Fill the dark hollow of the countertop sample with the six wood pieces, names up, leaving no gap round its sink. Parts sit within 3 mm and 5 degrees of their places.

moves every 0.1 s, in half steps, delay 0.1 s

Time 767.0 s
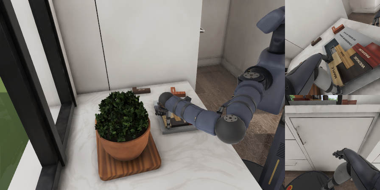C532 R627733536492581442401500515096t515488623i521606624m504606625r487607622l472604602e728691533 L517679473502600499512499401088t515506624i524402625m506402625r490457556l478459551e561620384

Lt500506499i500493499m500492500r500501502l500501501
Lt500506499i500494499r500503503l501503503
Lr500502506l500502505
Lr500501504
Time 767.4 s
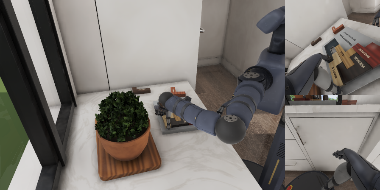C532 R627733536492581442401500515096t515488623i521606624m504606625r487607622l472604602e728691533 L517679473502600499512499401096t515511623i524395624m506395625r490459558l478460552e561620384

L500498500t500498501i500504501m500502500r500500507l500500506
L500490500t500490501i500515501m500511500r500500505l501500504
L502478501t500488501i500515501m500512500
L496460513t500487501i500512500m500512500
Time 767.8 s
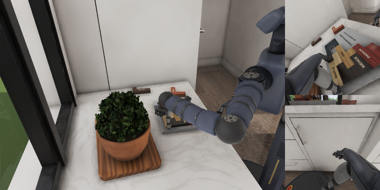C532 R627733536492581442401500515096t515488623i521606624m504606625r487607622l472604602e728691533 L517678473502600499512499401095t515510624i524401625m506398625r490460565l478461559e561620384

L488446530i500497500m500512500
L476454562m500510500
L465472594500502500500t500497498m500505500
L458488611t500499500i500501500
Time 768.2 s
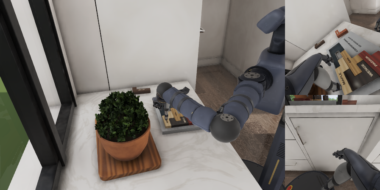C532 R627733536492581442401500515096t515488623i521606624m504606625r487607622l472604602e728691533 L515669479502600499512499401072t515496625i524404625m506414625r490460566l479461559e555621388

L457496615502502501500t500491500i499510501m500506499r500500499l500500499
L457498613501502503500t500496500i500506500m500502500r499500500l500500501e428506596
L458500611501502503500t500498499i500510499r499500500l500500501e437502600
L457500613t500498500i500500499m500501500r500499500l501500500e447500603
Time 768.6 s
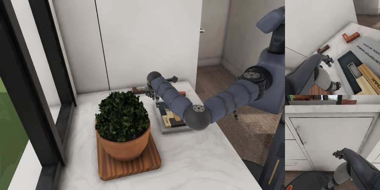C532 R627733536492581442401500515096t515488623i521606624m504606625r487607622l472604602e728691533 L504667507502600499510499401061t515490625i524410626m506418625r490460566l479461560e534623414

L456500612501502503500t501483498i499506500m500508498r500499498l500499498
L456500612t500499500i500503500m500499500r501500500l501500500
L456500612l500500501
L457502613501502503500
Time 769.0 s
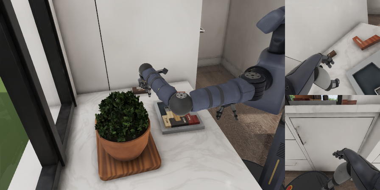C532 R627733536492581442401500515096t515488623i521606624m504606625r487607622l472604602e728691533 L496667528502600499509499400047t516481624i523416625m506422624r490459565l479461559e527624432

L458504611503502504500e490496624
L461512601503502504500
L464520587
L475528559
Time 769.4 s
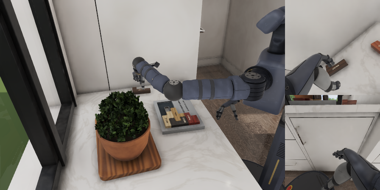C532 R627733536492581442401500515096t515488623i521606624m504606625r487607622l472604602e728692533 L486669554501600500507500400057t515489624i524417625m506417625r491460566l479461560e525625465

L486528529
L492520507
hold
hold
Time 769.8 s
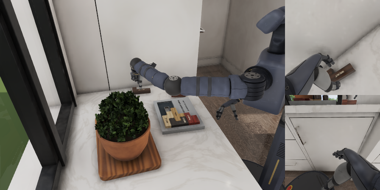C532 R627733536492581442401500515096t515488623i521606624m504606625r487607622l472604602e728692533 L483674560500600500507500400057t515489624i524417625m506417625r491460566l479461560e527627471

hold
L501508498t500497500i500503500m500502500
L499516497t500489500i500511500m500511500
L497526496t500488500i500513500m500512500
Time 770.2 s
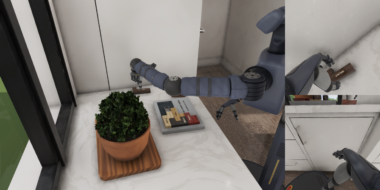C532 R627733536492581442401500515096t515488623i521606624m504606625r487607622l472604602e728692533 L483675560500600500507500400054t515488624i524418625m506418625r491460566l479461560e527628470

L499532497t500489500i500512500m500512500
L501530498t500490500i500510500m500510500
L500522500t500495500i500504500m500505500
L500512500t500497500i500504500m500501500
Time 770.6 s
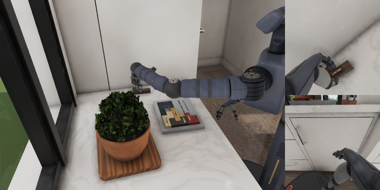C532 R627733536492581442401500515096t515488623i521606624m504606625r487607622l472604602e728692533 L483680560500600500507500400028t515475625i524432625m506432625r491460566l479461560e527630470

Lt500494498m500503498l500500499
Lt502481494i499509497m500510496r499500497l500500497
Lt503470489i498514495m499515494l501500497
Lr500500497
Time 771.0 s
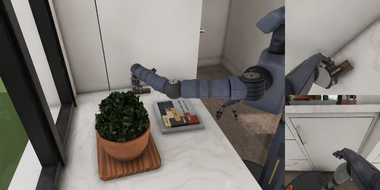C532 R627733536492581442401500515096t515488623i521606624m504606625r487607622l472604602e728692533 L483682560500600500507500400024t515473624i524434625m506434625r490460564l479461558e527631470

Lt503471489i498515495m499515494r500500497l501499497
Lm500514495
Lt503472490i498514496r500500497l500500498
Lt502474490m500513495r500500497l500500498
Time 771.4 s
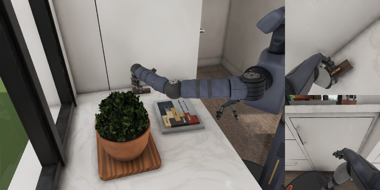C532 R627733536492581442401500515096t515488623i521606624m504606625r487607622l472604602e728692533 L483682560500600500507500400023t515473624i524434625m506434625r490460561l479460555e527631470

Lt502475491i498512496m500512495l500500498
L500498500t502478493i498511497m499511496r500499497l500499498
L500488500t502480494i498510497m499510497l500499498
L501472498
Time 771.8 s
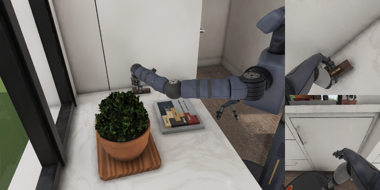C532 R627733536492581442401500515096t515488623i521606624m504606625r487607622l472604602e728692533 L483682560500600500507500400024t515473624i524434625m506434625r490459558l478459552e527631470

L503444490499502506500t501481494r500499499l500499499
L506426479500506513500e490462462
L515438456502512528500r499498499e487466422
L524466434502518541500t501480494m500510496e490476386
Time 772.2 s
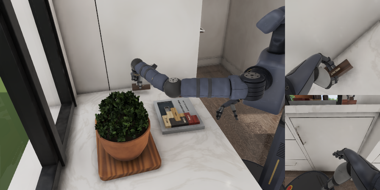C532 R627733536492581442401501515096t515488623i521606624m504606625r487607622l472604602e728691533 L484671558495600500505500400024t515473624i523434625m506434625r490459556l478458551e526626466

L531482419503522548500t502479494i499511497m500511496
L545492404506534550500
L564498393508548551500
L579504390509558545500
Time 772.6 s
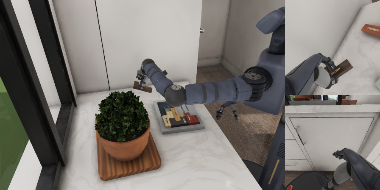C532 R626733536492581442401501515096t515488623i521606624m504606625r487607622l472604602e728692533 L490666538458590509483502402024t515473624i524434625m506434625r490457556l478458551e528624430

L580504397508564533500e554500364
L569504411503564517500
L554500426496562503500t501480494i499510497m500510496
L542500438487562489500
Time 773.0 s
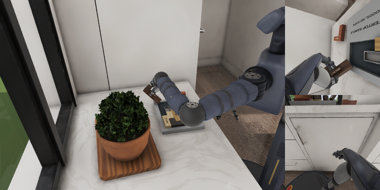C532 R627733536492581442401500515096t515488623i521606624m504606625r487607622l472604602e728692533 L506666517449579535441498419024t516473624i524434625m506434625r490457556l478458551e538624407

L529498445476564477500
L520494456463564471500
L511494470453560468500
L506498479447554472500
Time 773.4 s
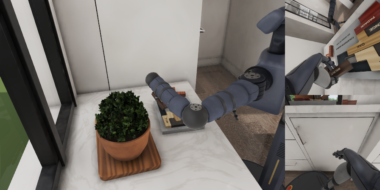C532 R627733536492581442401500515096t515488623i521606624m504606625r487607622l472604602e728692533 L512666507475590537414497449024t515473624i524434625m507434625r490457556l478458551e536624410

L505504485448548479500e457490604
L506510487458538486500e469488585
L504516491470526492500t501481494i498509497e485500557
L504518497484514496500e491502531
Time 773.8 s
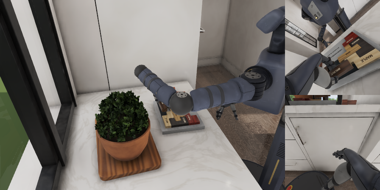C532 R627733536492581442401500515096t515488623i521606624m504606625r487607622l472604602e728691533 L514668501499600505401500484024t515473624i524434625m507434625r490457556l478458551e527623432

L502516501t502481494e498506513
L502508501t502479494i499510498m499510496e498502504
L500504500t502477492i499511497m499511495
Lt502476492
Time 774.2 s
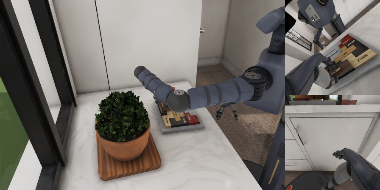C532 R627733536492581442401500515096t515488623i521606624m504606625r487607622l472604602e728692533 L515671500500600500401500488024t516473624i524434625m507434625r490457556l478458551e527623434

Lt502477493
Lt502478493m499511496
L500500500502500501500
L501502503504502500500
